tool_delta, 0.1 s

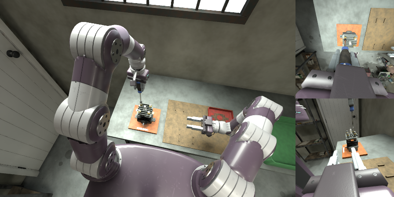R 236 738 319, -98 8 21, 21 -1 98, 40. L -46 584 455, 0 100 -3, 93 -1 -36, 31. Base. Camera 1718, 0 84 55, 100 0 0

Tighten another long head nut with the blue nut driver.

R500500500 L501502501500500499469 B500500500
